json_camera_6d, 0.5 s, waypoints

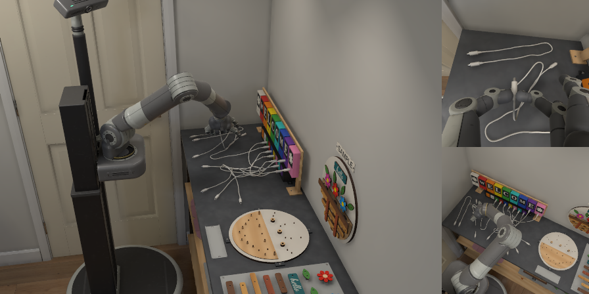R -3 -75 2518, 1 41 91, 99 -15 6, 4, tips 0 -16 158, 30 95 176, 0 11 161, -30 95 176. Base. Camera 2144, -1 -86 -50
{"arm": {"position": [-0.003, -0.075, 2.518], "rotation": [-0.162, -0.899, 0.407, 0.987, -0.151, 0.059], "gripper": 0.004, "thumb": [0.000, -0.016, 0.158], "index": [0.030, 0.095, 0.176], "middle": [0.000, 0.011, 0.161], "ring": [-0.030, 0.095, 0.176]}, "base": [0.000, 0.000, 0.000]}

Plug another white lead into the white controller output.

{"arm": {"position": [0.038, -0.073, 2.528], "rotation": [0.312, -0.871, 0.380, 0.889, 0.127, -0.440], "gripper": 0.000, "thumb": [0.000, 0.004, 0.144], "index": [0.030, 0.094, 0.176], "middle": [0.000, -0.019, 0.138], "ring": [-0.030, 0.095, 0.176]}, "base": [0.000, 0.000, 0.000]}
